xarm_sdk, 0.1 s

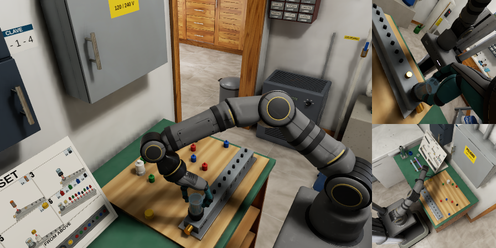R 401 178 944, 0 0 -100, -93 -36 0, 35, tips 13 14 104, 18 62 105, 3 62 105. Base. Camera 113 639 1579, 47 -68 -57, -83 -55 -2
arm.set_servo_cartesian([400.8, 177.6, 943.7, 179.9, 0.0, -68.7])
arm.set_gripper_position(370)
arm.move_thumb(12.8, 14.5, 104.4)
arm.move_index(18.0, 62.3, 105.3)
arm.move_middle(3.2, 62.0, 105.1)
base.move(0.0, 0.0, 0.0)

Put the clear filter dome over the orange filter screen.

arm.set_servo_cartesian([401.1, 177.0, 936.2, 179.9, 0.0, -68.7])
arm.set_gripper_position(213)
arm.move_thumb(13.8, 36.5, 99.4)
arm.move_index(17.0, 50.1, 102.5)
arm.move_middle(4.2, 54.0, 103.1)
base.move(0.1, -0.1, 0.0)
